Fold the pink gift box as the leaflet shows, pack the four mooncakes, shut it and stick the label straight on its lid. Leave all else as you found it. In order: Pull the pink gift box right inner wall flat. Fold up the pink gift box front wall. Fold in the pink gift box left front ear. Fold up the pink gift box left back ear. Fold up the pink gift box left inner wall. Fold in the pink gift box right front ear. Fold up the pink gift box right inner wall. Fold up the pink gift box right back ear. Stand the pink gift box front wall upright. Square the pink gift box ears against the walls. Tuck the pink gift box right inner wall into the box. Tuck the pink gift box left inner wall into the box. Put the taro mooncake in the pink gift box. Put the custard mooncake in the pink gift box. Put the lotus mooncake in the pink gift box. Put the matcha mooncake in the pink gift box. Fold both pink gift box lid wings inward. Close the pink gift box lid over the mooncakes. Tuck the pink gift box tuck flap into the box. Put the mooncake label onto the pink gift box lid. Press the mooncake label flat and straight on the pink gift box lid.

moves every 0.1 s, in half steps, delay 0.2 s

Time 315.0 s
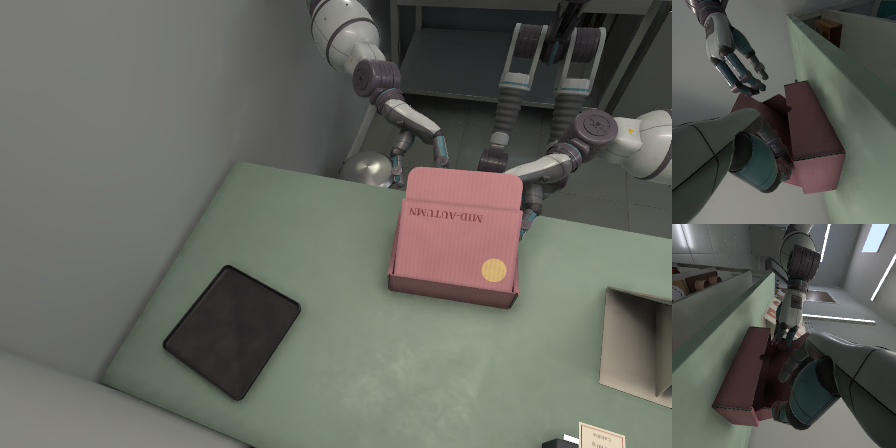C555 R522661383477542412591479465035t522530653i530585655m506586654e472619544 L564670352474529408595522480000t521448651i529431654m506426654e717663379

R491498496510502489500e497494499 Lt504483493i499513495m500504499
R490492499510502489500
R491494501510502489500
R490494499510502489500 Lt504485494i500511496m500504499
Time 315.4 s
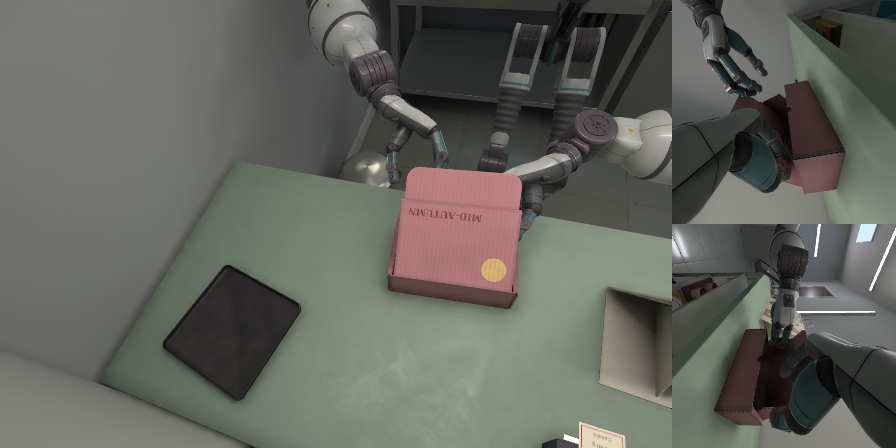C555 R520659384479550416589474462054t521521653i530595655m506596654e472617544 L564670352474529408596522480000t522447651i530431654m506426654e717663379

R482490497518504480500
R468484494528508466500
R459478495538510458500 Lt504484493i500512495
R456478494538510455500 Lt504481492i500514494m501505498
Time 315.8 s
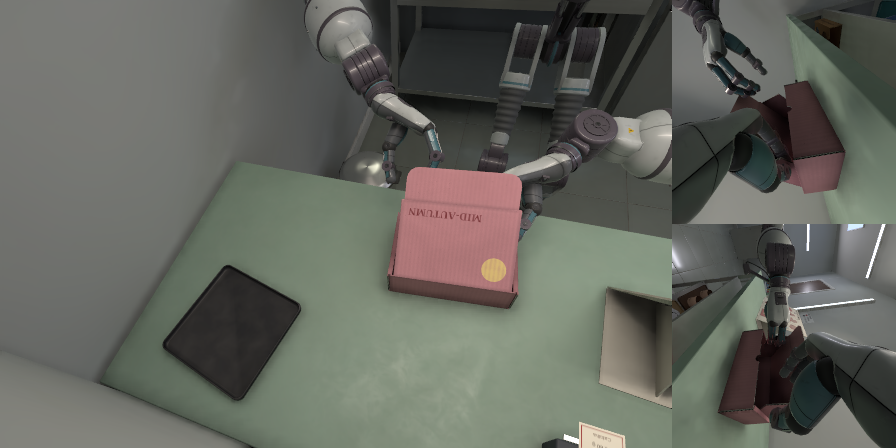C555 R518658385483560422585469458055t521521653i530595655m506596654e472616544 L564670352474529408596522480000t522448651i529431654m505426655e717663379

R456478494538510455500 Lt505479490i500516493m501506497
R455482492540510454500m500500501 Lt505477490m501507497
R453482492541510456500 Lm500507497
R454486493541510456500 Lt505478490
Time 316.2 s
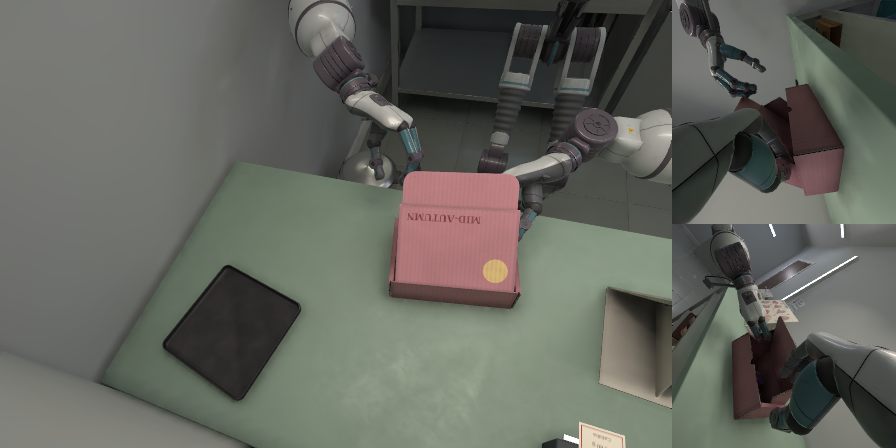C555 R511655384498579439573459445055t521520653i530595655m506596654e471616540 L564670352474529408596522480000t521447651i530431654m506426655e717663379

R466488495530510468500
R483494496514506484500
hold
R500500500501500502500
